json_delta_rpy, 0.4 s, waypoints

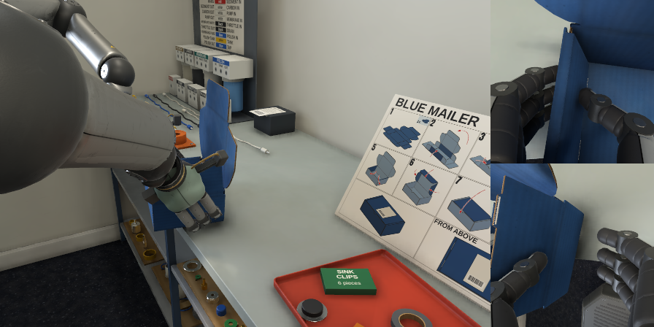R 486 -132 901, 48 54 -69, 13 -82 -55, 53, tips 0 -36 145, 23 34 146, 0 35 146, -23 35 146. L 548 140 840, 58 -5 -81, -10 -100 -1, 16, tips 0 15 142, 23 -18 147, 0 -19 146, -23 -19 146. Base. Camera 254 -783 1265, 43 82 -39, 89 -46 0

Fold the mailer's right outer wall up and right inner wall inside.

{"right": {"position": {"x": 32.1, "y": 39.3, "z": 3.2}, "rotation": {"roll": -6.3, "pitch": -1.2, "yaw": -0.3}, "grip": 0.44, "thumb": {"thumb_x": 0.0, "thumb_y": -2.0, "thumb_z": 1.0}, "index": {"index_x": 0.0, "index_y": -0.5, "index_z": 0.0}, "middle": {"middle_x": 0.0, "middle_y": 0.0, "middle_z": -0.1}, "ring": {"ring_x": 0.0, "ring_y": 0.3, "ring_z": -0.1}}, "left": {"position": {"x": -0.5, "y": -0.3, "z": 0.5}, "rotation": {"roll": 0.1, "pitch": -0.1, "yaw": -0.1}, "grip": 0.01, "thumb": {"thumb_x": 0.0, "thumb_y": -23.4, "thumb_z": -12.6}, "index": {"index_x": 0.0, "index_y": 16.2, "index_z": -5.9}, "middle": {"middle_x": 0.0, "middle_y": 13.6, "middle_z": -4.6}, "ring": {"ring_x": 0.0, "ring_y": 13.2, "ring_z": -4.6}}}
